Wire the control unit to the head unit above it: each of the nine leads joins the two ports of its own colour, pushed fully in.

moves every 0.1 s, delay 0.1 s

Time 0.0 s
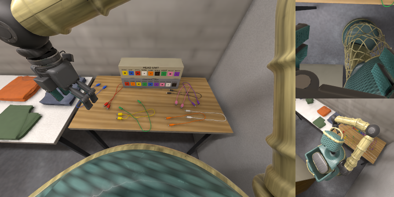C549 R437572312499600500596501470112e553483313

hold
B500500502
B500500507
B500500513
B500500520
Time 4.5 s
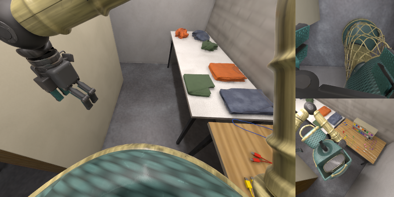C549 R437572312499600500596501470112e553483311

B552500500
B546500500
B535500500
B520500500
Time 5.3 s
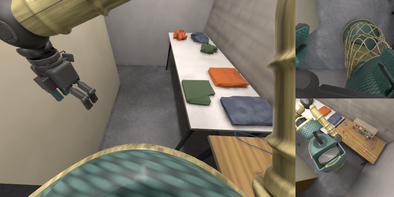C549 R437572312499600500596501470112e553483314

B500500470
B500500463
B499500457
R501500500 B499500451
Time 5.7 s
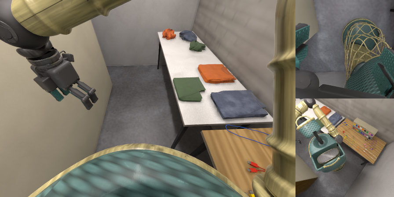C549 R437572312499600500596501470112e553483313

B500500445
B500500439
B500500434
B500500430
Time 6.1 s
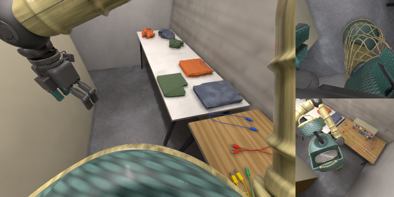C549 R437572312499600500596501470112e551483315

B500500426
B500500423
B500500420
R500499500 B500500418
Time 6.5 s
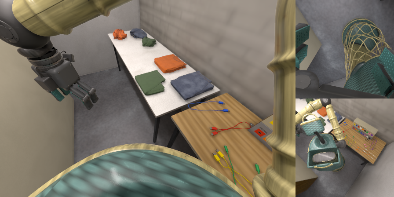C549 R437572312499600500596501470112e551483315

B500500417
B500500417
B500500417
B500500417
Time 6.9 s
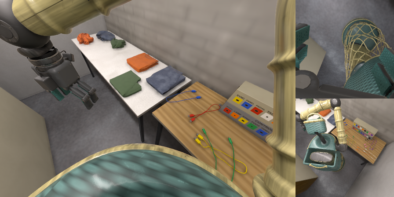C549 R437572312499600500596501470112e551483315

B500500419
B500500421
B500500424
B500500427
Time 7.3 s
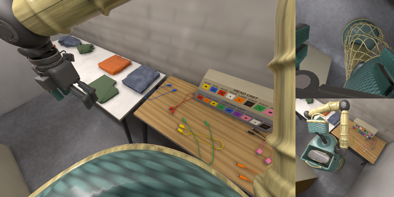C549 R437572312499600500596501470112e551483315

B500500432
B500500437
B500500442
B500500447
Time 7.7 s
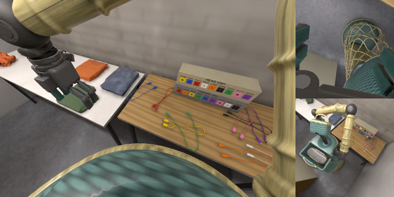C549 R437572312499600500596501470112e551483315

B500500453
B500500459
R499500499 B500500466
B500500474
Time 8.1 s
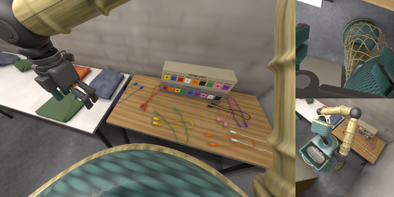C549 R437572312499600500596501470112e552483314

B500500482
B500500489
R499500500
hold
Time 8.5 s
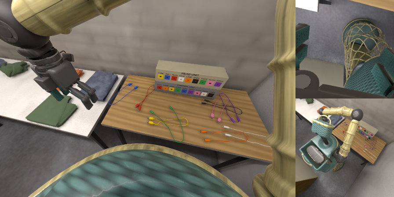C549 R437572312499600500596501470112e553483313

hold
hold
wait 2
R500500501
R500501503501500500500
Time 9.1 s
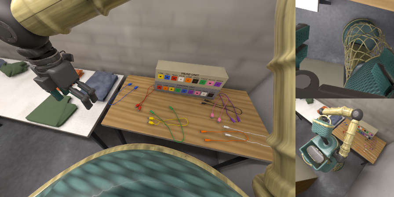C549 R437572312499600500596501470112e553483313

R500502506502501501500
R500504508503502502500
R499505511504502502500e502502502
R499505514505501502500e502503503
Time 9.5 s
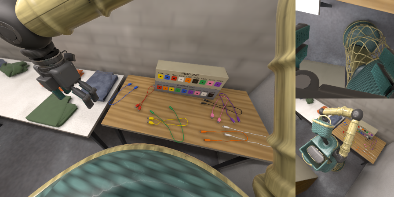C549 R437573315498600503595503469112e554483313

R499506517506502502500e502502502
R500507519507502503500e503501500
R500507521508502504500e504501500
R500507524509503504500e504501501
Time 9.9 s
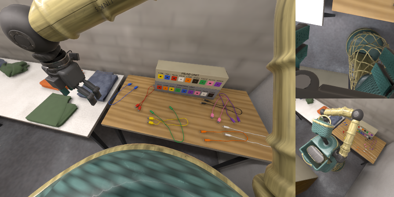C549 R436576322495599511594509467112e555484314

R500508526510503505500e504501501
R499508527510502505500e505501501
R499507527510501505500e505501501
R500507529511501506500e505501502
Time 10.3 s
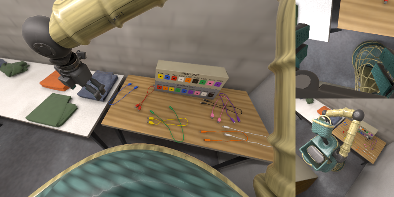C549 R436579333489596525592520465112e557485315

R500507530511501507500e506502502
R499507529511500507500e506502501
R500507528511499507500e506503501
R500505527511499508500e507502502
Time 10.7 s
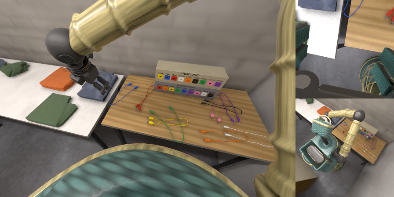C549 R436582346480590540589534468112e559486316

R499505526511498508500e508502502
R499506524511496508500e507503502
R499506521510495508500e508503502
R500506519509494508500e509503502
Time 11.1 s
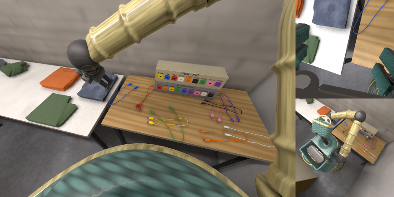C549 R436585357469579553585548478112e562488317

R500506516509493508500e509504503
R500507513508492508500e509504503
R501508511507491507500e510504502
R503509509506490506500e511504502
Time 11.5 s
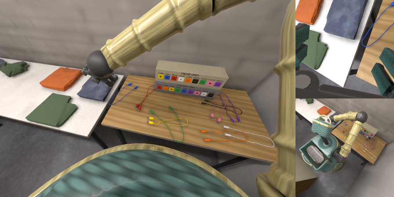C549 R436588365454567558580560494112e565489318

R505509507504490505500e512504502
R507509507504489504500e513504502
R510510507503489503500e514504501
R514512506502488502500e516504500
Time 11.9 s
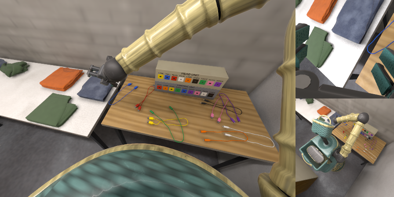C549 R437591368442560555575565508112e570491319

R518514505502488501500e516503499
R521515505502488499500e516503499
R524517504501488497500e516503498
R527520503499489496500e516502498
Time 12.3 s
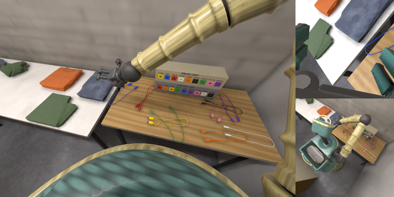C549 R445597371431557545571566526112e577493319

R531523502499489495500e516502498
R535525500499489493500e515502498
R538527499498490491500
R540528498497491490500
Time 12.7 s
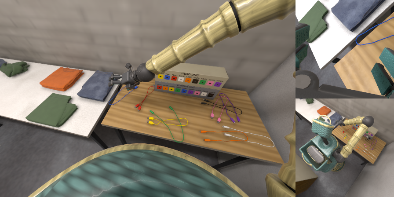C549 R456606372429561534570561536112e585494318

R542529497497492489500
R545529498497492488500e511501496
R546529498497493487500e512502497
R549529498497494487500e512502497
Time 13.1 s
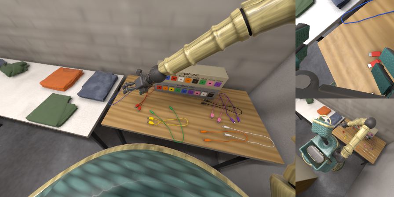C549 R477620371436574521573551545112e592496317

R549528498497495486500e510501496
R549526497498495486500e509501496
R549524498498496486500e510500496
R549522498498497486500e508500497
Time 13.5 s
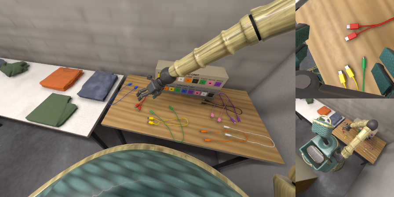C549 R499633370450586513578538550112e598498316

R547520499498498487500e507501497
R545518499498498487500e506501497
R543516499499498487500e505501498
R540514499499498488500e505500498
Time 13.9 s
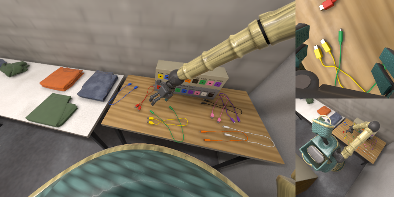C549 R520642369467594509582524552112e603499314

R538512499499499490500e504500498
R534511499499499490500e504500498
R531509499500499491500e503500499
R526507500500500492500e502500499
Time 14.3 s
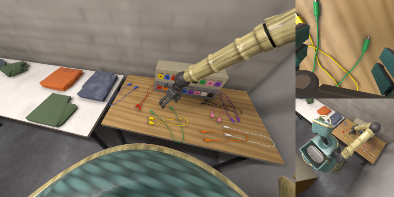C549 R537648369482598507584512553112e607500313

R523505500500500493500e501500499
R519505499500500494500e501500499
R515503499500500495500e501500500
R511502500
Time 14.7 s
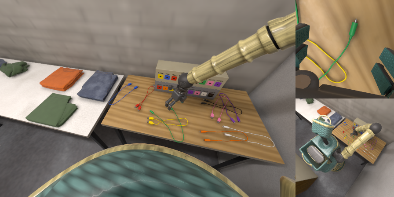C549 R548651368492599507584503554112e608500312

R507502500500500498500
R503501500
hold
hold
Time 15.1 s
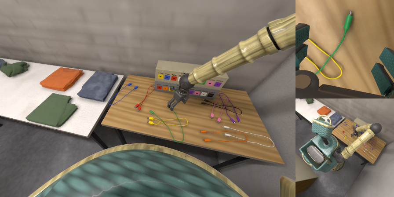C549 R551652368495600507584500554112e608501312

hold
R499504500500500500460
R499509501500499500460
R498515503500499499460
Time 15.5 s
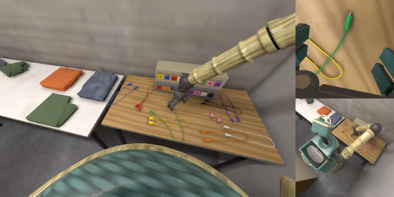C549 R551652368495600507584500554112e608501313

R497519504500499499460e493513513
R496516504500499500479e497513510
R498510502e497508507
R499504500e497502503
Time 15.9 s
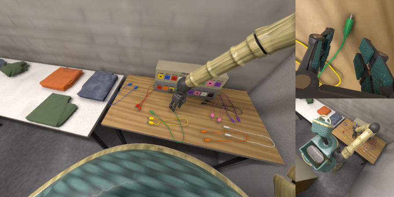C549 R550659370496600507583500555048e606505317

Re498500501
hold
hold
R502503499500500500476
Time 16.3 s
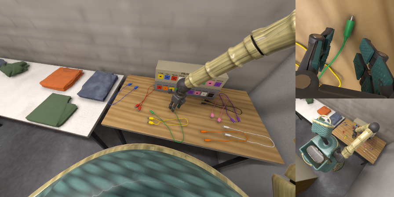C549 R550661370496600507583500555048e605506318

R502506498
R502511498
R502514498
R501512499
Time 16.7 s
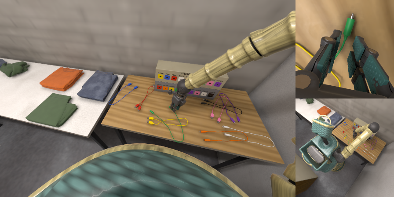C549 R551663369496600507583500555024e604507320

R501508499
hold
R500501500
hold
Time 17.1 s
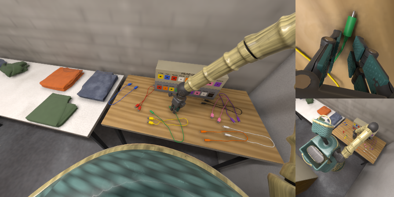C549 R551667369496600507583500555024e603509321

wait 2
R499501500
R499504500
R500505500
R500505500
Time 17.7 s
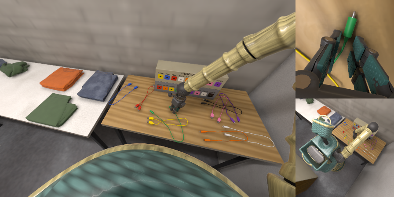C549 R551668369496600507583500555024e602509322

R500505500
R500505500
R500500500
hold
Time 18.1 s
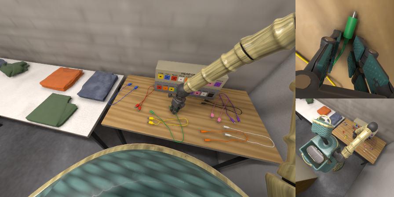C549 R551670369496600507583500555024e602510323

hold
hold
hold
hold
R499500501500500500476
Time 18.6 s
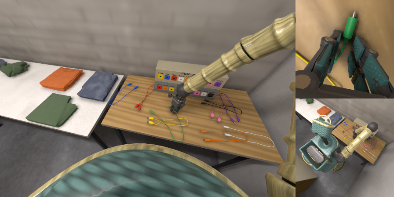C549 R551670369496600507583500555024e601510323

R498500501
R498500501
hold
hold
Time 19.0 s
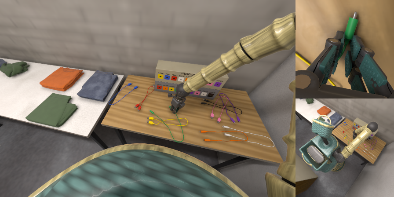C549 R551670369496600507583500555013e601510323

hold
R500492500500501500500
R500481500500503500500
R502465500500514500500
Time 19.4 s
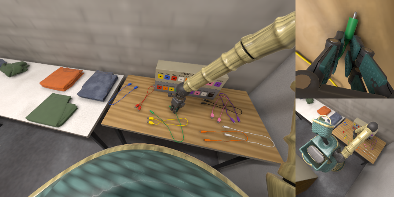C549 R551667369496600507584500554013e601509322

R506458503500526500500e499468478
R513477521500534500500e495485491
R519502541500537500500e489507510
R518512553500536500500e486517519
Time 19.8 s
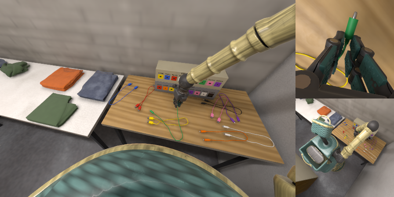C549 R555655376499600508599500516013e601499317

R513508551501531500500e484516518
R508503537502519499500e489513513
R505501523502508499500e496509508
R503501512e499505504
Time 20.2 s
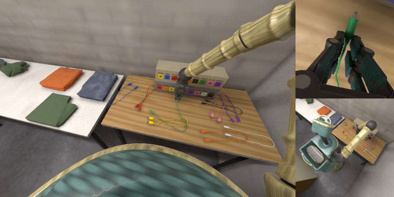C549 R560658394502600508598500479013e596507323

Re499502501
hold
hold
hold
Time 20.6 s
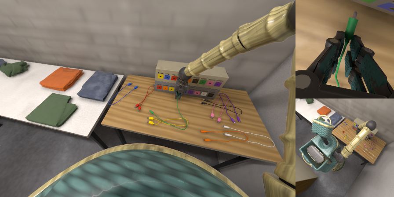C549 R561658396502600509598500478013e596508324

hold
R500501501
R500500503500501500500
R500500505
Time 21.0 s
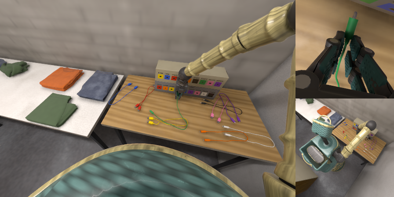C549 R561659396502600509598500478013e596508324

R500500506
R500500506500501500500
R500500506
R500500505
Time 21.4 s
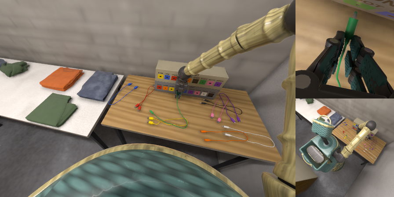C549 R561659399502600509597500476013e596509325

R501500505
R501500506
R501500505
R501499505
